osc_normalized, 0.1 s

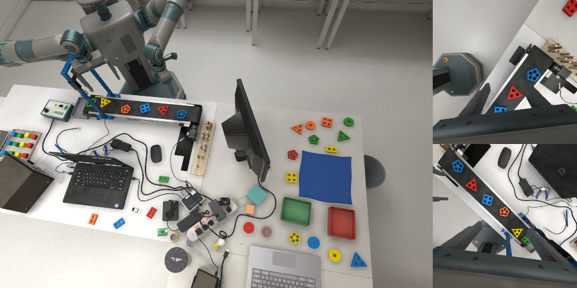R 502 -146 312, 0 0 -100, 0 -100 0, 128. L 597 125 184, 0 0 -100, 99 10 0, 84. Base. Camera 1490 57 1265, -40 12 -91, 46 88 -9

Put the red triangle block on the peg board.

[0.000, 0.000, 0.000, 0.000, 0.000, 0.000, -1.00, 0.018, -0.048, -0.015, -0.004, 0.000, 0.119, -0.31, 0.000, 0.000, 0.000]
